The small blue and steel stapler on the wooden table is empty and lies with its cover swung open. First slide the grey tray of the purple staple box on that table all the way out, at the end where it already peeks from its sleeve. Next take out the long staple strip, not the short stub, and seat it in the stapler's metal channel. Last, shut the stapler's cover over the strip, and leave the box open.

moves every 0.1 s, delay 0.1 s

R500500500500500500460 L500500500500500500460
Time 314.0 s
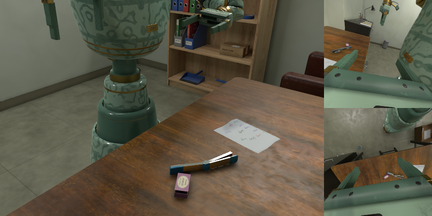C527 R451531419499600500563500578110e395431425 L528543498432515428427494568110e550531608

R499503492499495500460 L499500500497502496460
R497507480497487499466 L499500499493505489460
R498514469496477500500 L499500498488508482478
R500521463494470501500 L499501498484511476500
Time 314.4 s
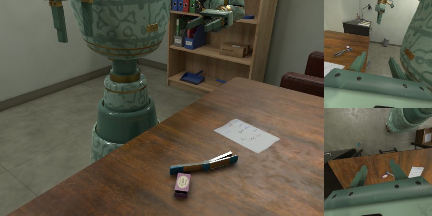C527 R450535411500600497546503589064e393437422 L528543498430518431432513573052e551532606

R505526462493466503500 L500502498482513473500
R511527467493465506500 L501502498481514472500
R516523474494468507500e505549477 L501502499483514475500e504505487
R517516480494474506500 L502502500487512480500
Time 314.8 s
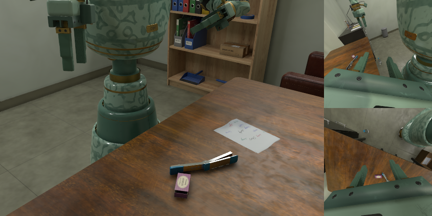C527 R453545398497599489501511599064e394450414 L528544497426529439458552575052e553533602

R515512483494478505500 L502501499488510483500
R518510483494477507500e531495485 L503502499487511482500
R528509482492472510500 L505503500485514478500
R539507482491468511500 L508504499483517475500
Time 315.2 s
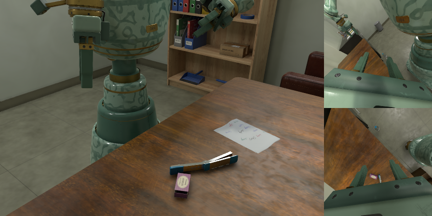C527 R461550389492597479464517592064e401460407 L529545497426539445490574566052e554534597

R544502483490467512500 L509503499482518474500e505501485
R545495485488468513500 L509503499482519474500
R547489487487469514500e558494500 L510503499483519475500
R549483487486470515500e551496504 L512503499484520475500
